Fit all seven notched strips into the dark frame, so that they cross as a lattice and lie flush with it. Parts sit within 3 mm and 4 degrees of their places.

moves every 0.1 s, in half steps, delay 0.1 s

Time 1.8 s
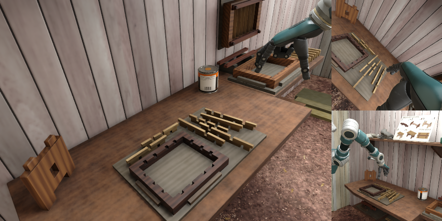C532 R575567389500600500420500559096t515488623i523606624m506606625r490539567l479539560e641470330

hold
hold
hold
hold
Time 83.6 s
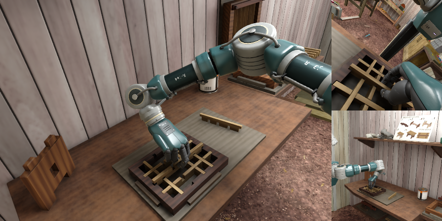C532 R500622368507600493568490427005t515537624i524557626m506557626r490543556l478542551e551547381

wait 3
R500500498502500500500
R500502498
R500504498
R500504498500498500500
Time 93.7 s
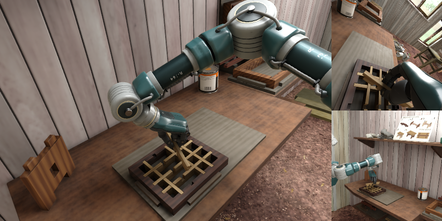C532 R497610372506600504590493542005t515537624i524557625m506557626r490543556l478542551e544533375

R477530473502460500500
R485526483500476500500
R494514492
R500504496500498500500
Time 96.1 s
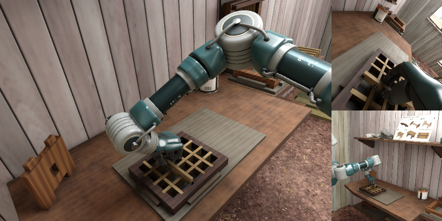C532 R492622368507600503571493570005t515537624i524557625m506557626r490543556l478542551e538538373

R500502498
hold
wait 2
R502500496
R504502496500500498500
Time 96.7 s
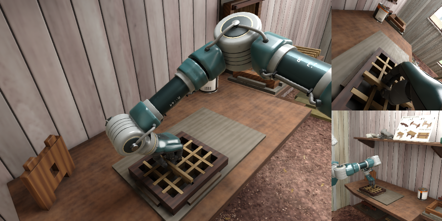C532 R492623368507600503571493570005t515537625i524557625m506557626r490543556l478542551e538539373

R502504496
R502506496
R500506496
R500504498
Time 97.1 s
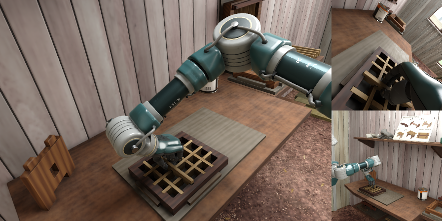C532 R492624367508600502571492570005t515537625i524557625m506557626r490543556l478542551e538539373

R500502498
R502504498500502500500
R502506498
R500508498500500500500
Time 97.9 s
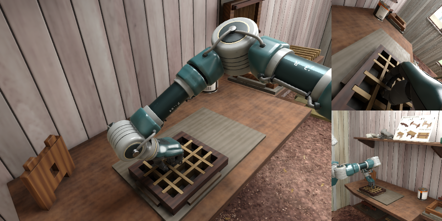C532 R492627368508600502571493570005t515537625i524557625m506557626r490543556l478542551e537541373

hold
Rt500509497i499496498m500496498
Rt500503499i500499499m500499499
Rt500499500i500501500m500501500
Rt500499500i500501500m500501500
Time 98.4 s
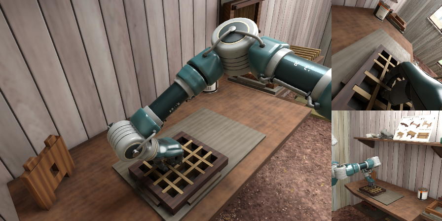C532 R492627368508600502571493570007t515536625i524558625m507558626r490543556l478542551e537541373

Rt500498500i500502500m500502500
Rt500498500i500503500m500503500
Rt500496500i500504500m500504500
Ri500502501r500499504l501498502
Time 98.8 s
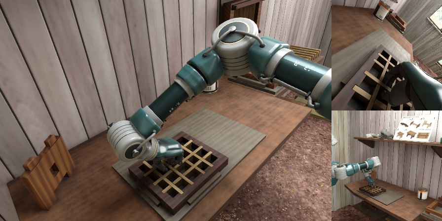C532 R492627368508600502571493570012t515534625i524561625m507560626r490543556l478542551e537541373

R502492498l500499503
R502480496r500498507l501498506
R500462496t500496500i500504500m500504500l500499504
R500446498t500490500i500510500m500510500r500501503
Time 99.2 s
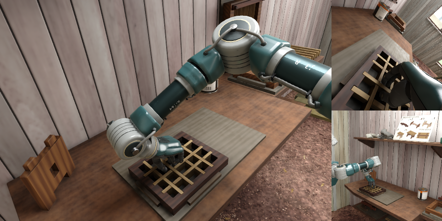C532 R492625367508600502571493570017t515531625i524562626m507563626r490541562l478540556e537540373

R502426498t500485500i500515500m500514500r500500502l500500502
R502404498r500500502e520442495
R502392496e519418483
R502390498r500499501l501500501e519420479
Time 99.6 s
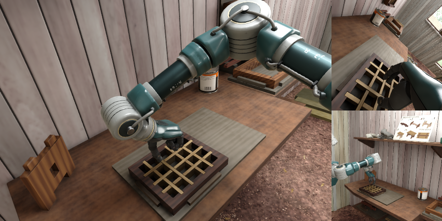C532 R492608368508600502571493570045t515517625i524577626m507577626r490541565l478540558e541532373

R500416496r500499501
R500458498
Rl500499501
hold
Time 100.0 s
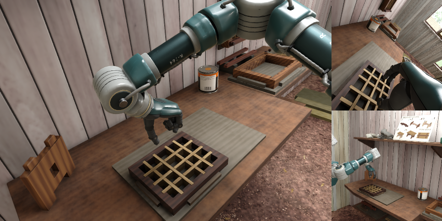C532 R492595367508600502571493570047t515515625i524578626m507577626r490540566l479540559e544521370

hold
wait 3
R502500496
hold
hold
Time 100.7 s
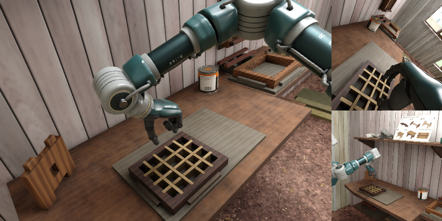C532 R492595367508600502571493570047t515515625i524578626m507577626r490540566l479539560e544521370

R500498498
hold
hold
hold
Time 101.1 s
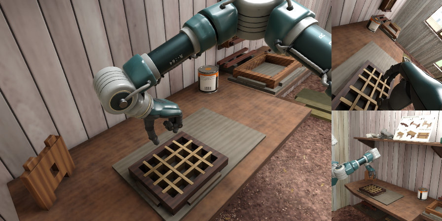C532 R492595367508600502571493570047t515515625i524578626m507577626r490540566l479539560e544521370

hold
hold
hold
hold
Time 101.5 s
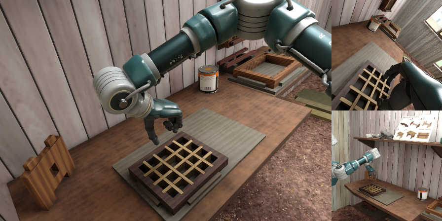C532 R492595367508600502571493570047t515515625i524578626m507577626r490540566l479539560e544521370

done
